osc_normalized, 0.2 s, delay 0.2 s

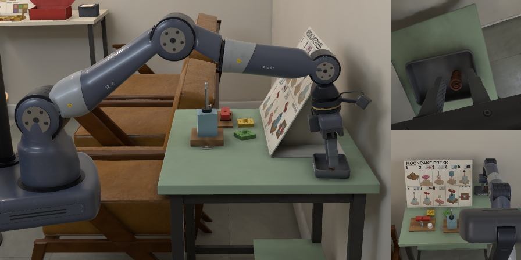R 708 -209 39, 13 -4 -99, -28 -96 0, 35. Camera 94 -1392 566, 22 92 -33, 97 -24 -2

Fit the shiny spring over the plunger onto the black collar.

[-0.003, -0.004, 0.162, 0.000, 0.000, 0.000, 0.36]
